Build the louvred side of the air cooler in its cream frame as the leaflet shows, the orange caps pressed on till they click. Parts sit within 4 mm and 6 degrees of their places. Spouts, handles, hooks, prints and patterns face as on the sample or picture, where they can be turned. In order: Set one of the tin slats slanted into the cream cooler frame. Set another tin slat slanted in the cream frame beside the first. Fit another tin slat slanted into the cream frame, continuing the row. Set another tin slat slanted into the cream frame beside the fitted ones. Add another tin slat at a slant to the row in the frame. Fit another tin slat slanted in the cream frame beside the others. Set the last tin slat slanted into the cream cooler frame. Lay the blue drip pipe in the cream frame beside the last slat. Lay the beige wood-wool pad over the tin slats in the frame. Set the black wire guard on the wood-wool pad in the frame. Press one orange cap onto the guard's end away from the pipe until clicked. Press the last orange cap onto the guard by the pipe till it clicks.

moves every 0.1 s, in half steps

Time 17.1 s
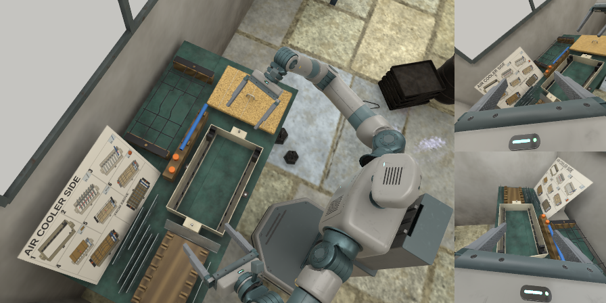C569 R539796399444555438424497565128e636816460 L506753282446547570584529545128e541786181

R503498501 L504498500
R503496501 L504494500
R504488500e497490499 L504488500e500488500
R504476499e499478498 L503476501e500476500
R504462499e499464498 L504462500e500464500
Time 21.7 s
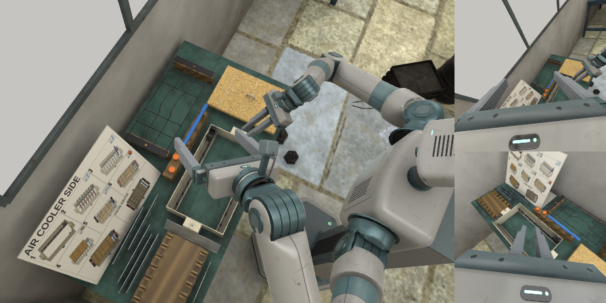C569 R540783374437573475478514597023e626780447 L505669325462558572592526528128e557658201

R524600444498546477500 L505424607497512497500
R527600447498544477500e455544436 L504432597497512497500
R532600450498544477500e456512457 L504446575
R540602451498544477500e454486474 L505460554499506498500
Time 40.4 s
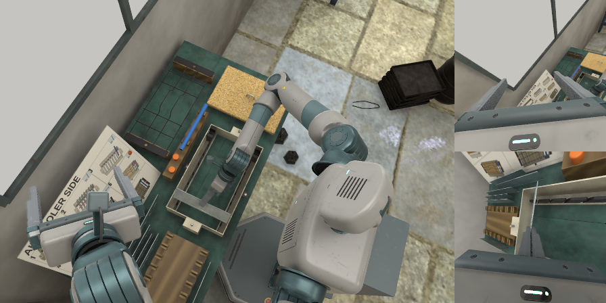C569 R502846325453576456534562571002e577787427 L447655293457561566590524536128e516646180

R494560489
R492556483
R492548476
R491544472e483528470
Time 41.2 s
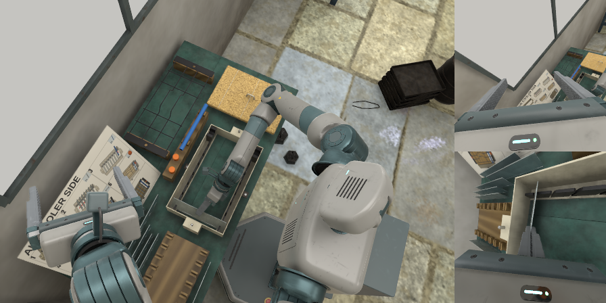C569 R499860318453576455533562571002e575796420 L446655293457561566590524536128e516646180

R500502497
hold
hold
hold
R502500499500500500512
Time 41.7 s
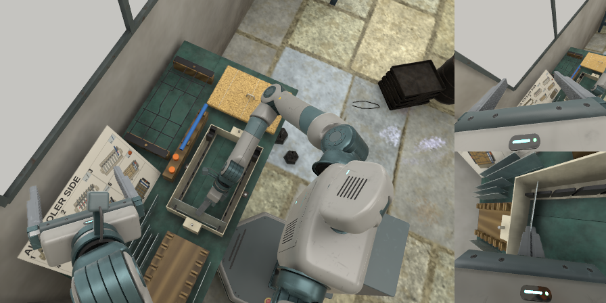C569 R499860318453576455533562571002e575796420 L447655293457561566590525536128e516646180

hold
hold
hold
R504492505
R508482511
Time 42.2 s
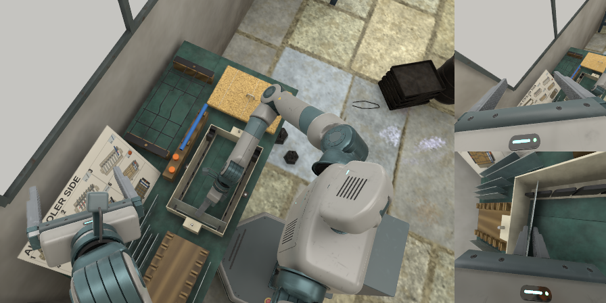C569 R499860318453576455533562571014e575796420 L446655293457561566590524536128e516646180

R512462519503498500500
R517438520504492502500
R518418507508482504500e474444532
R515410484513470508500e444438522
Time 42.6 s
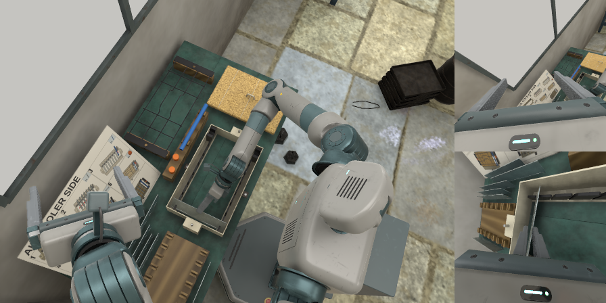C569 R501852321454577455530561573014e575791424 L447655293457561566590525536128e516646180

R509408458517460510507e415438507
R505408444520456510500e397438493
R504414439520454510500e391438482
R505420436520454510500e391438475
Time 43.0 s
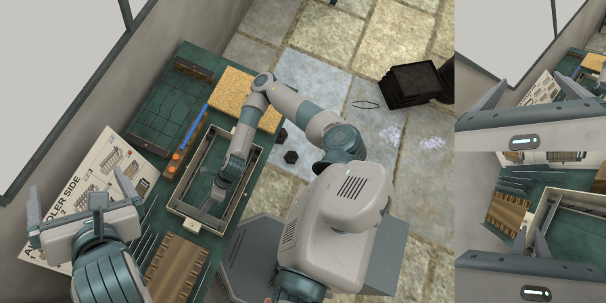C569 R502838314460579453510554584021e561782423 L446655293457561566590525536128e516646180

R505434434521452512500e391442465
R506448428520452513500e392446453
R505464424520454513500
R506478421518454511500
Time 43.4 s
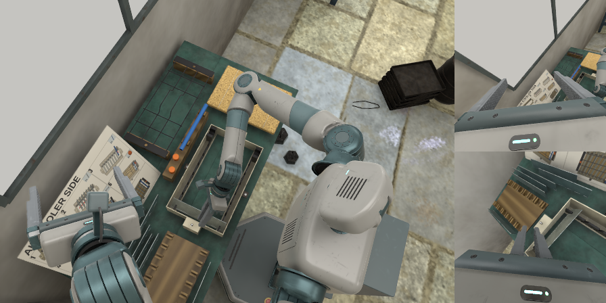C569 R502829302467582453484544588021e544773417 L446655293457561566590525536128e516646180

R505494416520454510500
R504510412520454510500e407474413
R505522406521454512500e409478403
R505532404520454513500e416484395
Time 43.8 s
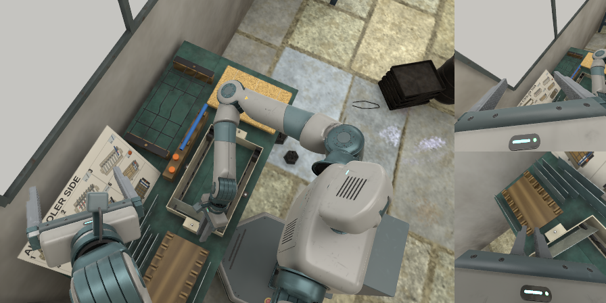C569 R502829289474585455459533585021e528769403 L446655293457561566590524536128e516646180

R505540404520454513500e423486390
R505544404518454511500
R505544404520454510500
R503542405520454510500
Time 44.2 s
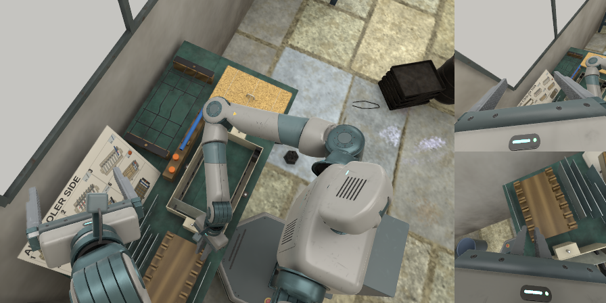C569 R503836273480589458437520575021e516768385 L446655293457561566590524536128e516646180

R502542403520454513500
R502542403520454513500e454482372
R503542405520456513500e461482372
R504540412518458511500e468480374
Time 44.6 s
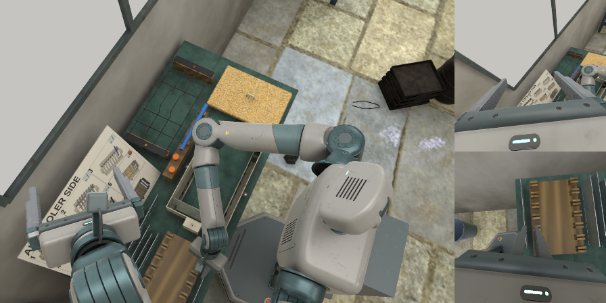C569 R503844257484592464419508557021e508765364 L446655293457561566590524536128e516645180

R504534425514464509500
R502524443510472507500
R502514466506482505500
R502506483
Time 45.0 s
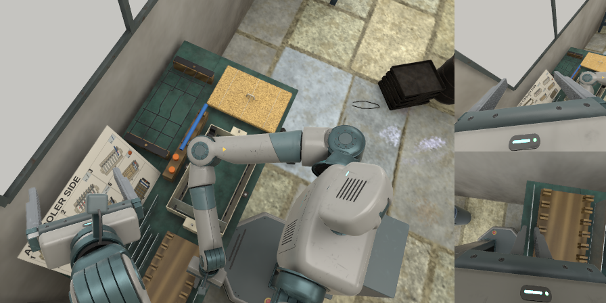C569 R503848246486594468410501543021e506763350 L446655292457561566590524536128e516645181

hold
hold
hold
hold
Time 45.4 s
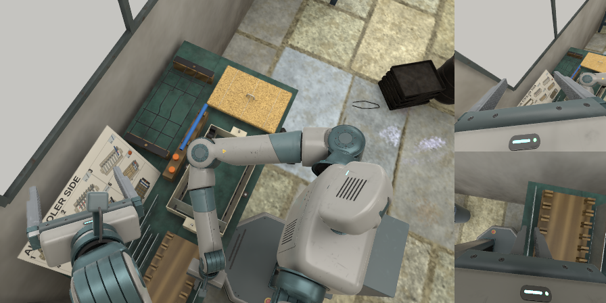C569 R503849246486594468409500541021e506763349 L446655293457561566590524536128e516645181

hold
hold
R502498503
R504498505
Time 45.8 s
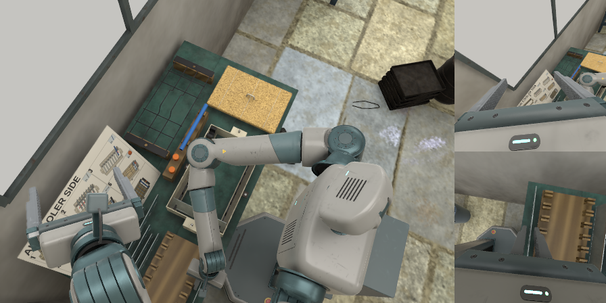C569 R503849246486594468409500541021e506763349 L446655293457561566590524536128e516645180

hold
hold
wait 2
R500504497
R498512491500498500500
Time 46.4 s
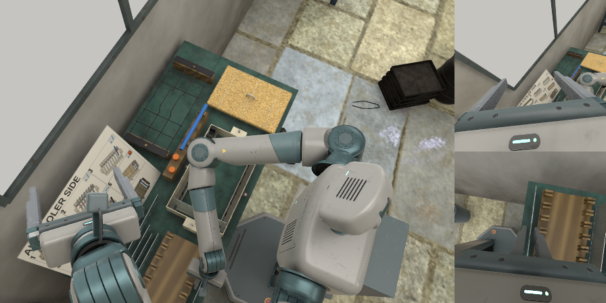C569 R503849246486594468409500541021e506763349 L446655293457561566590524536128e516645180

R496526485
R494534482
R494540482501498502500
R495542484e515540484
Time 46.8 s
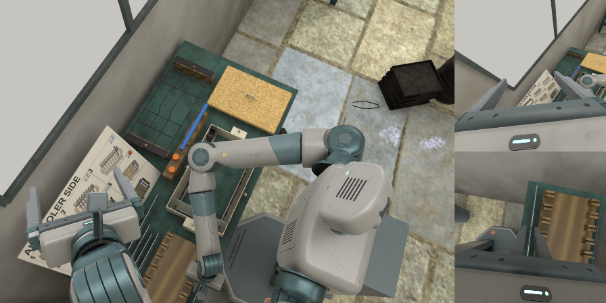C569 R502854243486594468409500540021e507767346 L446655293457561566590524536128e516645180

R495536486e519546488
R497530490e521548494
R499518496498500501500
hold
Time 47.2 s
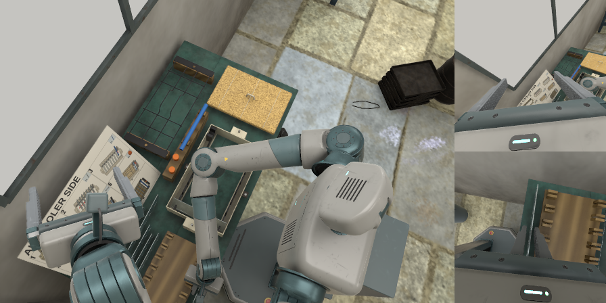C569 R501859241486594469408500540021e509773344 L446655293457561566590524536128e516645181

R503502500
R503498500500500500480
R503498500
hold
